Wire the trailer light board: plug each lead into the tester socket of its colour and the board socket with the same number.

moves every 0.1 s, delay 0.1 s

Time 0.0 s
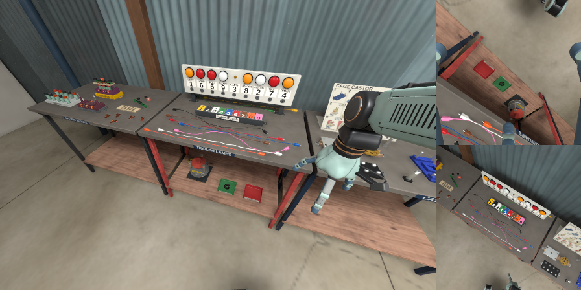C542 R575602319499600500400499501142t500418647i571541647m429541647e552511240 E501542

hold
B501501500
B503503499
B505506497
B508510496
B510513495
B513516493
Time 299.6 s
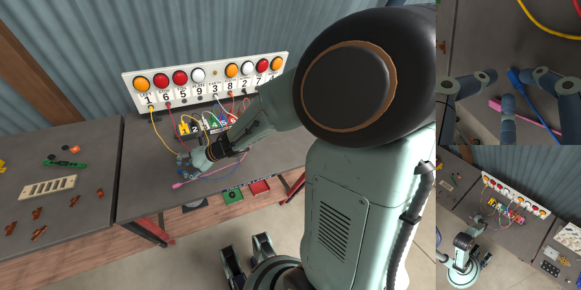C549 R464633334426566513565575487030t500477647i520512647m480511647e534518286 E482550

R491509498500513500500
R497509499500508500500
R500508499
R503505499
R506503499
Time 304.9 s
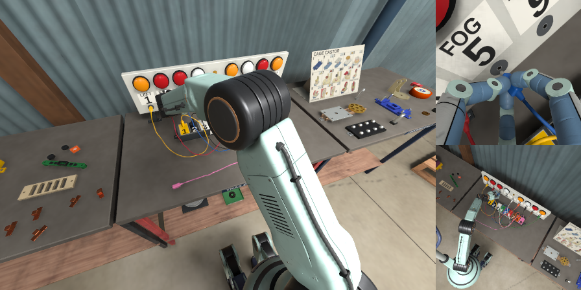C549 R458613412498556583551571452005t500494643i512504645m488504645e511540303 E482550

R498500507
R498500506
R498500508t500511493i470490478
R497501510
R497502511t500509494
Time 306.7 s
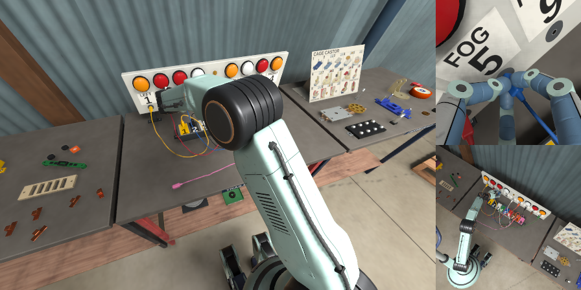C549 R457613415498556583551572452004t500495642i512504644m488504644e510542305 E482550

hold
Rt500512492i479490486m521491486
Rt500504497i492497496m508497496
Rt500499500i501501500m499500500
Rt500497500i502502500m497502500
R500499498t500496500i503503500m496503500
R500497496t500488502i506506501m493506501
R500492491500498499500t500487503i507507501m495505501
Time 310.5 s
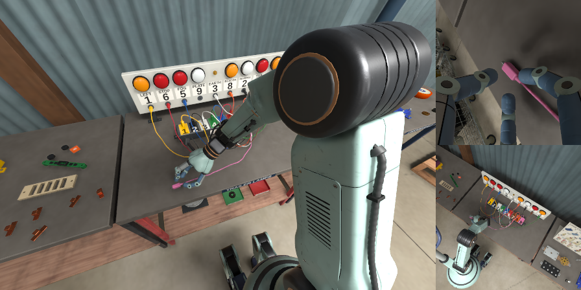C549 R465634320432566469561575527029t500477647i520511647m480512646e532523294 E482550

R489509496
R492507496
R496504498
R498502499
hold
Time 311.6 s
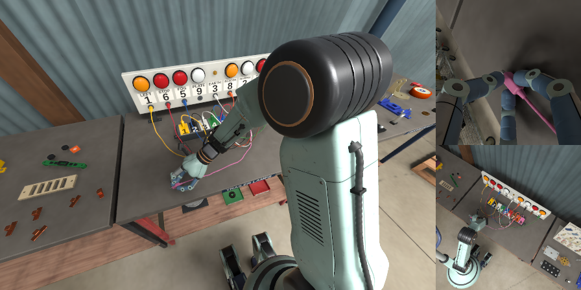C549 R461638319432566469560575527013t500487647i514507647m486507647e529526296 E482550

R500503500t500515491i478488485m521489486
R500502500t500521488i472485480m528486480
R500502500t500516489i471487478m529487478
Rt500515490i471488479m529488479
R500501500500499500500
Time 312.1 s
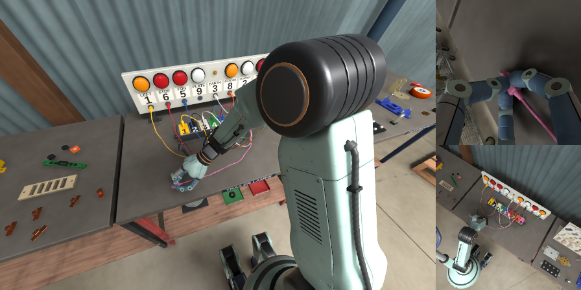C549 R461639319432566469560575527004t500494643i511503644m488503645e529526296 E482550

hold
Rm529489479
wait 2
R502491501501502499500
R503480503502504499500
R505470507504506498500i471489479
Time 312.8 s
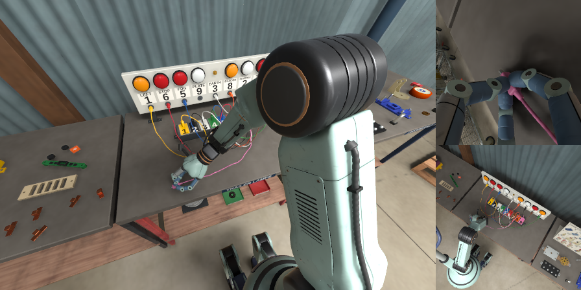C549 R462635319432567471561574527004t500494642i511502644m488503645e531523293 E482550

R507463513506509497500t500514491m529490479
R508459522509515498500
R510460530512519498500m530490479
R511465537513521498500
R511470541512523499500
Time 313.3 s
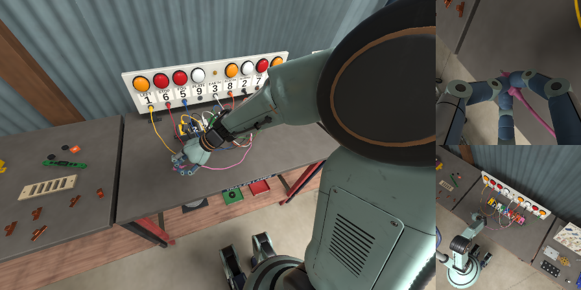C549 R466615334431572503571567520004t500494642i511503644m488503645e541513275 E482550

R510475544512524499500i470490478
R510478546512524499500
R511482548511524499500t500513491
R511485549509525499500m530490478
R510489549508525499500
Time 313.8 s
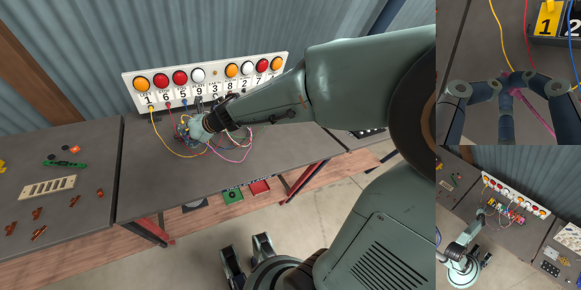C549 R472604360443568545577564500004t500494642i511503644m488503645e543511270 E482550

R510493550508525499500
R510497551507525499500t500513492
R509500552506525499500m531491478
R508504553506526499500
R507508552506525499500
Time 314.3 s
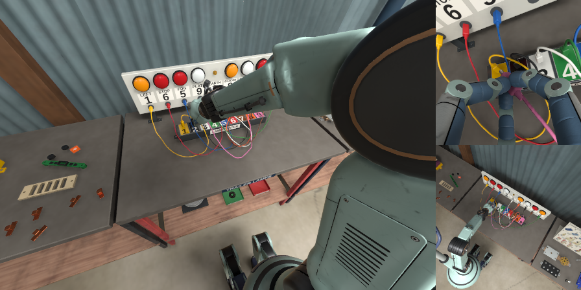C549 R478603388472562573571565472004t500495642i511503644m488504645e535516281 E482550

R504511550506523499500i469490478
R502515546505519499500t500512492
R499517539504515500500i469490477
R496517531504511500500
R495516523503507500500
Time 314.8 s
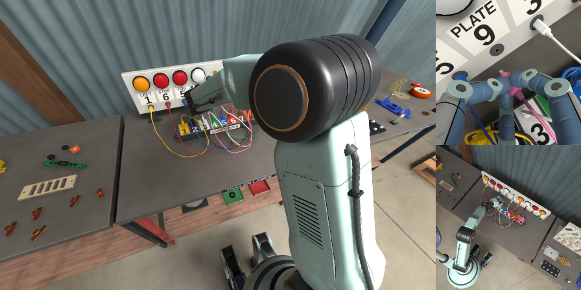C549 R480609411498556583560567456004t500495642i511503645m488504645e523529298 E482550

R495513516502505500500
R498507508m531490477
R499503503
Rt500511493
Ri468490476
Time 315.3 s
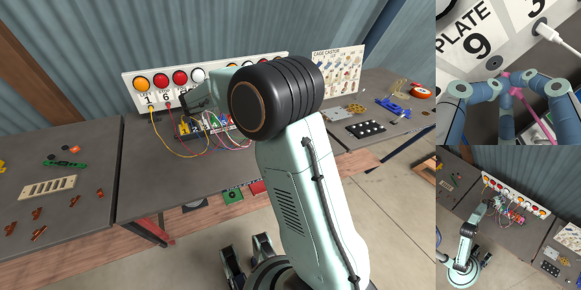C549 R479613416502555584558568454004t500495642i511503645m488504645e520534302 E482550

Rm532491477
R498500504498501499500
R497500507496502499500
R496500508495502498500
R496500507495502498500
R496500507
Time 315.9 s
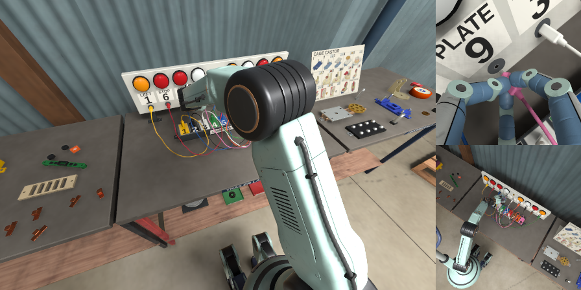C549 R477613418505559580558564449004t500495642i511503645m488504645e518537305 E482550

R497501506
R498500506t500510494
R498500508i469491477m531491478
R498501510
R497502511
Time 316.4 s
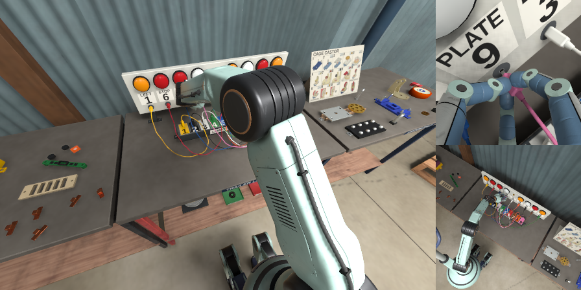C549 R476612421506561579558563448003t500496642i511505644m488506644e517539307 E482550

R497503513t500512491i472486479m527485479
R496504514m527484480
hold
R497506513
hold
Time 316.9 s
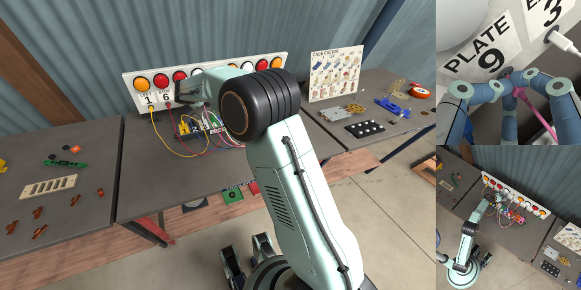C549 R475611423506561579558562447003t500498640i513503644m490508643e516540308 E482550

Ri471488480
Rt500510493
R498505510
R497505512
R497506513
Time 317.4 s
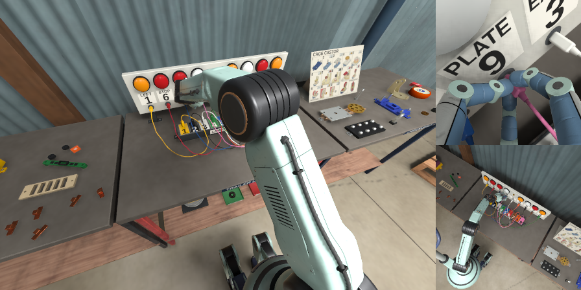C549 R475611423506560579558563448003t500498640i512503644m489508643e516541309 E482550

hold
hold
R499506505
R501506500m526483481
R501505500
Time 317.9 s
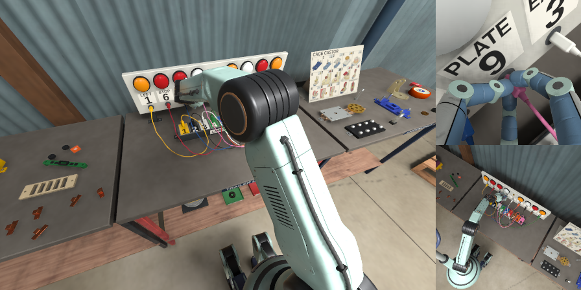C549 R475612422506560579558563448003t500497640i512503644m489507644e517539307 E482550

Rt500512492
R500503502m527487481
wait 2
R499502502
R499501502
R498500504
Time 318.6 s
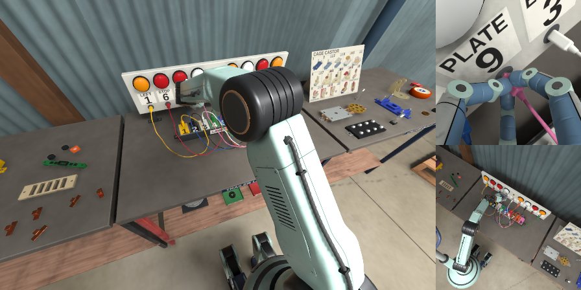C549 R476612421506560580558563448003t500496641i512502644m488505644e517539307 E482550

R497500507
R497501509
R496501511i472487480m528486480
Rt500510493m527485480
hold
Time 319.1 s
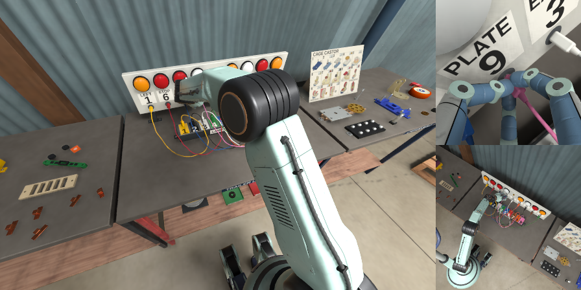C549 R475612423506561579558562447002t500499640i512504644m489507644e516540308 E482550

hold
R497502512
R496502513
R496502513
hold
hold
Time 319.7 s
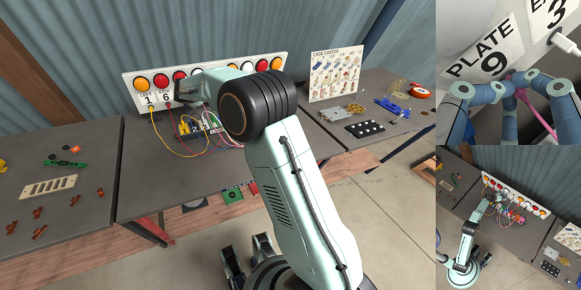C549 R475611423507561579558562447002t500500639i512505644m489509644e516541309 E482550

R497504512
R497506512
R497507511
R497508511
R497508511i471486479
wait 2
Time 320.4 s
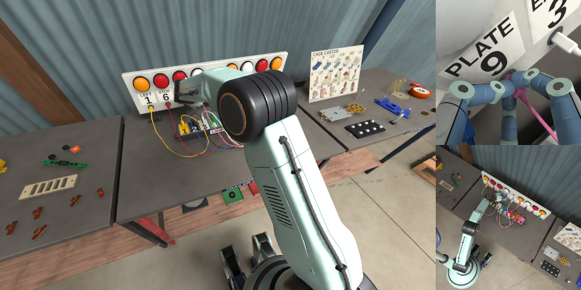C549 R475612424506560579558563448002t500499639i512504644m489507644e516541309 E482550

hold
R499505506
R500504502
R501503499
R501501497
